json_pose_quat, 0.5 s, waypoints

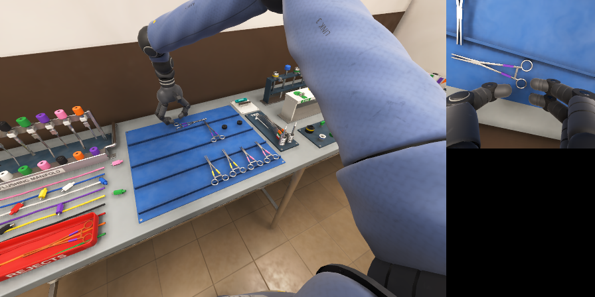R 886 26 31, 0 0 -100, -41 91 0, 31, tips 0 -27 159, 15 26 160, -15 26 161. Base. Head -14 44. Camera 138 -23 538, 69 -17 -70, -24 -97 0
{"arm": {"position": [0.886, 0.026, 0.031], "rotation": [0.001, -0.207, 0.978, 0.000], "gripper": 0.031, "thumb": [0.000, -0.027, 0.159], "index": [0.015, 0.026, 0.160], "middle": [-0.015, 0.026, 0.161]}, "base": [0.000, 0.000, 0.000], "head": [-0.246, 0.770]}

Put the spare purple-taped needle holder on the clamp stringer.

{"arm": {"position": [0.887, 0.029, 0.000], "rotation": [0.004, -0.211, 0.978, -0.002], "thumb": [0.000, -0.028, 0.158], "index": [0.015, 0.026, 0.161]}, "head": [-0.244, 0.771]}
